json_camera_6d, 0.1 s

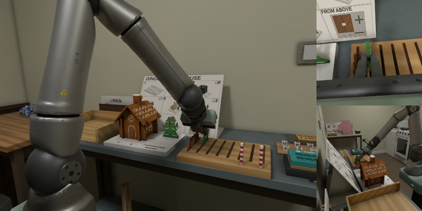R 171 93 748, 38 53 76, 88 5 -47, 7. Base. Camera 299, -4 -98 -18
{"arm": {"position": [0.171, 0.093, 0.748], "rotation": [0.288, -0.846, 0.448, 0.881, 0.051, -0.471], "gripper": 0.007}, "base": [0.000, 0.000, 0.000]}

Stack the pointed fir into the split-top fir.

{"arm": {"position": [0.171, 0.093, 0.748], "rotation": [0.289, -0.846, 0.448, 0.880, 0.051, -0.471], "gripper": 0.004}, "base": [0.000, 0.000, 0.000]}
